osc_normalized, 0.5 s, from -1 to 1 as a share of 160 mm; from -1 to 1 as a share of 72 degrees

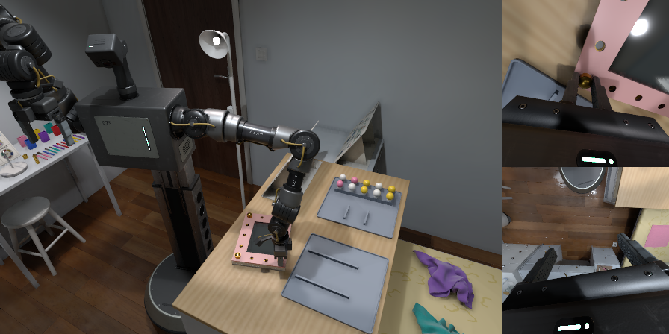R 384 -51 672, 0 0 -100, 0 100 0, 110. L 204 565 43, 0 0 -100, -99 -16 0, 22. Base. Camera 1014 683 1100, -78 -20 -59, -21 98 -6

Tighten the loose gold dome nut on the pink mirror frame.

[0.000, 0.000, 0.000, 0.000, 0.000, 0.000, -1.00, 0.000, 0.000, 0.000, 0.000, 0.000, 0.154, 0.39, 0.000, 0.000, 0.000]
